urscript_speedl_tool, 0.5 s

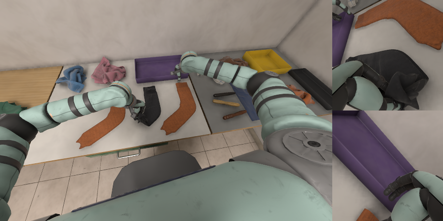R 83 495 533, 0 100 0, -18 0 98, 49, tips 13 9 104, 18 70 105, 3 70 106. L -127 506 268, -18 95 -25, -55 -30 -78, 1, tips 12 -26 105, 18 -40 105, 4 -41 106. Base. Head -15 55. Camera 1397, 2 86 50, 100 -2 0

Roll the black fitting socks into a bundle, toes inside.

speedl(in_tool([-0.001, 0.000, 0.000, 0.00, 0.00, 0.00]), a=5) # right
rq_move(102) # right
set_thumb([0.000, 0.000, 0.000]) # right
set_index([0.000, 0.000, 0.000]) # right
set_middle([0.000, 0.000, 0.000]) # right
speedl(in_tool([-0.005, -0.028, -0.015, -0.13, 0.02, -0.06]), a=5) # left
rq_move(255) # left
set_thumb([0.000, 0.000, 0.000]) # left
set_index([0.000, 0.000, 0.000]) # left
set_middle([0.000, 0.000, 0.000]) # left
set_base([0.000, 0.000, 0.000])
set_head([0.00, 0.00])
